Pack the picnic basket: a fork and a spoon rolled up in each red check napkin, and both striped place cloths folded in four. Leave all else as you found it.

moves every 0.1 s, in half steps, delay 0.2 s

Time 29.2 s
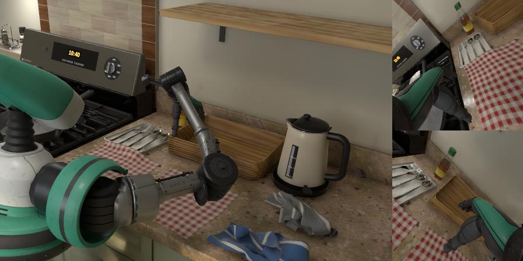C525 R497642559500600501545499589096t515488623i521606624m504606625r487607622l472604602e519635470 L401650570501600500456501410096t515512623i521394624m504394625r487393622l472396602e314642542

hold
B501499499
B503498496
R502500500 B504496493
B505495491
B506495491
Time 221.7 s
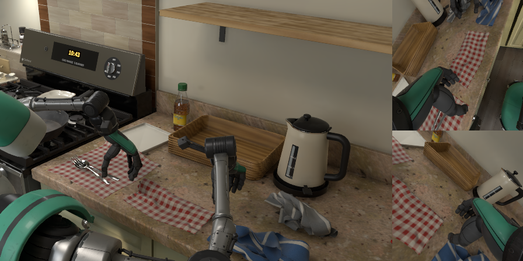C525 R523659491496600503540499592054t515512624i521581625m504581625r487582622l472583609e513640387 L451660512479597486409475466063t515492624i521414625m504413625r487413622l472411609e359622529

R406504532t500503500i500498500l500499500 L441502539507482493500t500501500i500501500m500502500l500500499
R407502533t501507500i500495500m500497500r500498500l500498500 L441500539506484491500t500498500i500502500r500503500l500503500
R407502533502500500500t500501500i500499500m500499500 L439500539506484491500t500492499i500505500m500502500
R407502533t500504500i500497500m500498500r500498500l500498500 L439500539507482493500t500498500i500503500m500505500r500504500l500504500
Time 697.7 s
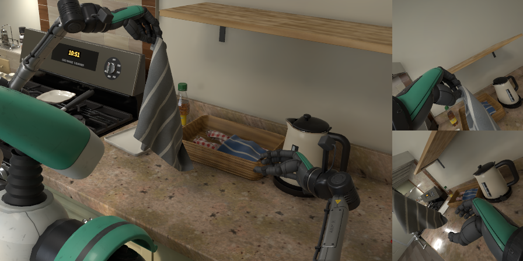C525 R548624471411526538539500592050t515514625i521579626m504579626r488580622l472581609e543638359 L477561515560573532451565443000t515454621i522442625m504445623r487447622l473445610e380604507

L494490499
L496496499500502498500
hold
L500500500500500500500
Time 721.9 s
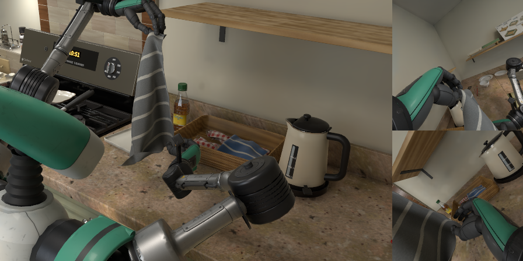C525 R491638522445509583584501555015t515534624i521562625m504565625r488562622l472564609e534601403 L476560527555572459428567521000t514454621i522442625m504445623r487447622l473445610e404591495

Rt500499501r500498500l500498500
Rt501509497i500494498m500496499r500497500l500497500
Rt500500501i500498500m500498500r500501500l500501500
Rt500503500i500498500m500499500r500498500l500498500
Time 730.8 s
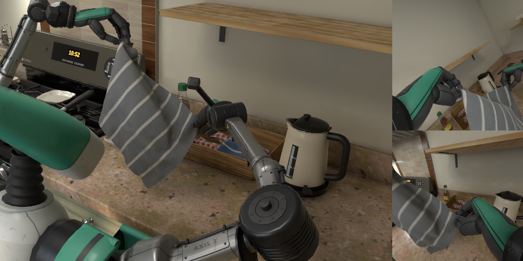C525 R506611498449572547545476586000t515549621i521557626m504556625r487551622l472553609e536596372 L455566526563577510429562466000t514454621i522442625m504445623r487447622l473445610e364617509

R504470481501504477500e500504492 L485524497499480506500
R503470483501504477500e501504496 L487528497499480506500
R501468484501504477500e502502498 L487528499497482507500
R499468484503504477500e502502500 L489528496497482507500
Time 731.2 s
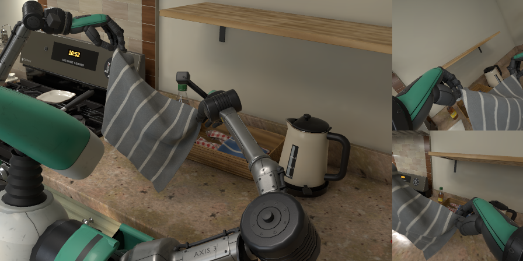C525 R508605493463578550543467584000t515549621i521557626m504556625r487551622l472553609e536597369 L451571525558579519433559455000t514454621i522442625m504445623r487447622l473445610e358618508

R499470484503502477500e502502500 L489530496497482507500
R501470484501502477500e500502502 L489532496497482507500
R501468484501504477500e501500504 L489532498497480507500
R501470484501504477500e501502506 L489530498498480509500
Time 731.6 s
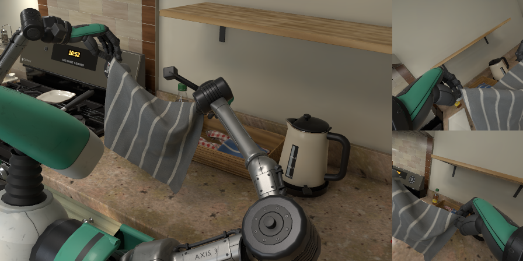C525 R508598490478582552539458582000t515549621i521557626m504556625r487551622l472553609e537598368 L448578525551582525437555445000t514454621i522442625m504445623r487447622l473445610e355618506

R501470485501504477500e501500506 L489526496499482506500
R501476485502504479500e501502506 L489526496499484506500
R500478488503502483500e501502506 L491520498499488504500
R500484492501502487500e501500504 L496516499499490504500
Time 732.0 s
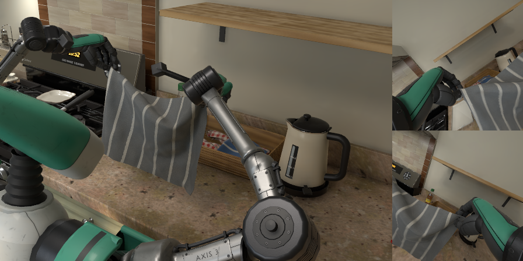C525 R509592486494584554534451580000t515549621i521557626m504556625r487551622l472553609e537598369 L446585525543585530443552436000t514454621i522442625m504445623r487447622l473445610e352619506

R501488494500502492500e501502506 L496510499
R499492496e503504505 L498506498498496502500
R500498498500500498500
hold
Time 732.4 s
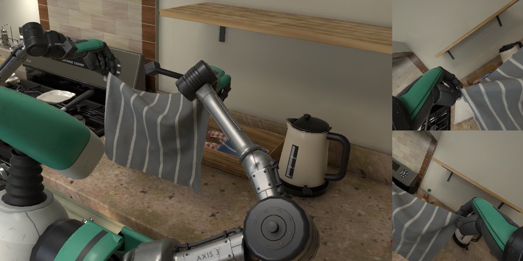C525 R510589485502584555531448579000t515549621i521557626m504556625r487551622l472553609e537598370 L444588525539586532446550432000t514454621i522442625m504445623r487447622l473445610e352619505

R500500500
hold
hold
hold
hold
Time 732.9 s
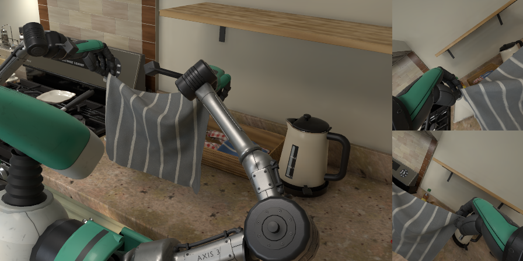C525 R510589485502584554531448579000t515549621i521557626m504556625r487551622l472553609e538599370 L444588525539586532446549432000t514454621i522442625m504445623r487447622l473445610e352618505

hold
hold
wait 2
R500500498 L500500498500498500500
R500502498 L500502498500496500500
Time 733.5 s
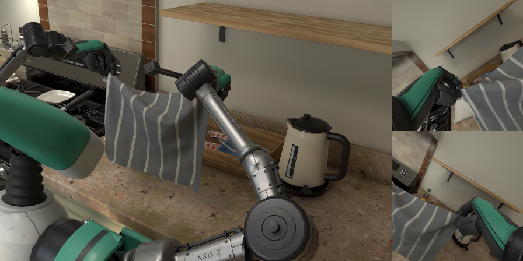C525 R510589485502584555531448579000t515549621i521557626m504556625r487551622l472553609e538599371 L444588525539586532446549432000t514454621i522442625m504445623r487447622l473445610e352618505

R500504498 L500504500500494500500
R500506500 L500504500500492500500
R500506500498500500500 L498506500498492500500
R500506500 L498508500498490500500
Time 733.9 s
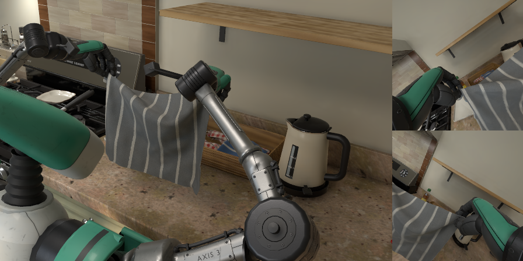C525 R510589484502584555531447579000t515549621i521557626m504556625r487551622l472553609e538599370 L444589525538586533448550430000t514454621i522442625m504445623r487447622l473445610e352618505

R500508498498502500500 L500508500498488502500
R502510498498502500500 L500510498498486502500
R502510498 L500510498498484502500
R500512498496500501500 L500510498498484502500
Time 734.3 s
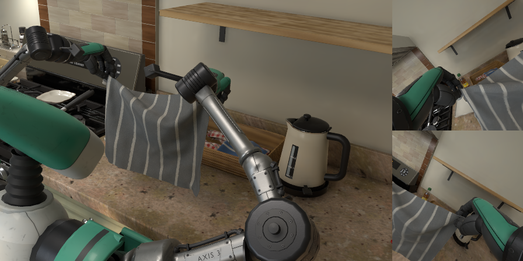C525 R510591484502584554531448580000t515549621i521557626m504556625r487551622l472553609e538599370 L444590525535587535453548426000t514453621i522442625m504445623r487447622l473445610e353618506

R500512498 L500510500498484502500
R500510500496502501500 L498510500498484502500
R500510498 L498510500498484502500
R500510498498500502500 L500512498498486500500
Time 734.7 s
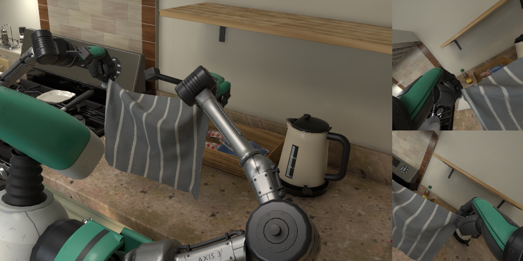C525 R510593484502585552532450581000t515549621i521557626m504556625r487551622l472553609e538600370 L444593525529588537461547420000t514453621i522442625m504445623r487447622l473445610e356616506

R502510498498500502500 L500512498498486500500
R502510498 L500512498496484503500
R502512498498502500500 L498510500496484503500e514484499
R500512498496502501500 L498510500498484502500e510484498
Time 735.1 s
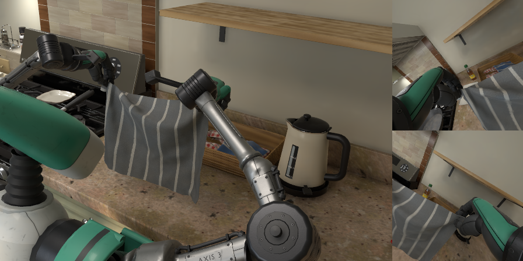C525 R510596484501586551533452581000t515549621i521557626m504556625r487551622l472553609e538601370 L444595525525589539470545416000t514453621i522442625m504445623r487447622l473445610e358615507

R500510498 L500510500498484502500e508484498
R500510498496500501500 L500510500498484502500e508484498
R502510498 L498510500498484502500e508486498
R500510500 L500510498498486502500e507484496
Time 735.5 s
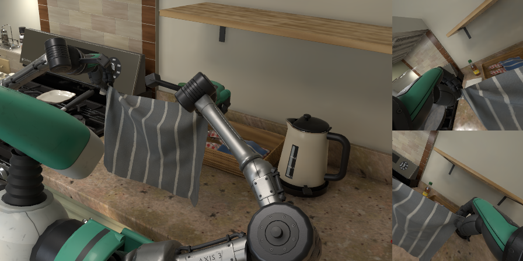C525 R510598483502587549534453582000t515549621i521557626m504556625r487551622l472553609e539601370 L443598525518590540480543412000t514453621i522442625m504445623r487447622l473445610e361612507

R500510500498502500500 L500510500498488500500e507486496
R500508498 L500508500498488500500e506490499
R500506498498500500500 L498506500498490500500e505488497
L500506500498492502500
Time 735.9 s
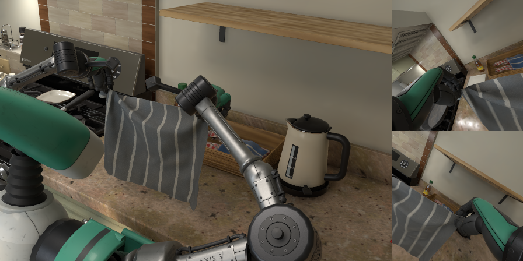C525 R510601483501588548535455582000t515549621i521557626m504556625r487551622l472553609e539602370 L443600525513590541489542410000t514453621i522442625m504445623r487447622l473445610e362609506

R502504500 L500504500498494502500e497486495
Le494486493
L498500498500498500500
hold
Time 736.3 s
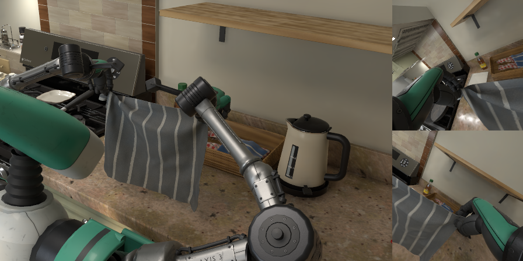C525 R510602483501588547535456583000t515549621i521557626m504556625r487551622l472553609e539602369 L443602525509591540494541409000t514453621i522442625m504445623r487447622l473445610e363607506

hold
L500500500
hold
hold
